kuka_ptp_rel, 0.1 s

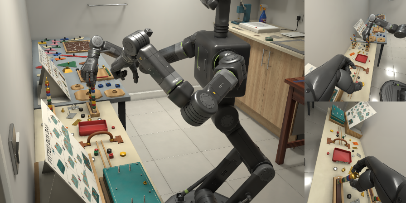R joints 59 24 -14 61 61 -98 -56, 589 -258 185, 0 0 -100, 40 92 0, 19, tips 15 30 124, 24 64 125, 6 64 126, -10 40 66, -22 39 60. L joints 74 52 -39 99 103 -91 15, 431 203 374, -27 -28 -92, -76 65 2, 29, tips 15 -16 124, 15 -78 125, 6 -44 74, -10 -41 66, -22 -39 59. Torso joints 345. Base. Camera 525 1438 826, -14 -90 -41, -99 15 1

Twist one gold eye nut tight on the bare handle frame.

R: GRIP(10.2)
R: SET_thumb({thumb_x 0.0, thumb_y 1.1, thumb_z 0.0})
R: SET_index({index_x 0.0, index_y -1.2, index_z 0.0})
R: SET_middle({middle_x 0.0, middle_y -1.1, middle_z 0.0})
L: GRIP(29.5)
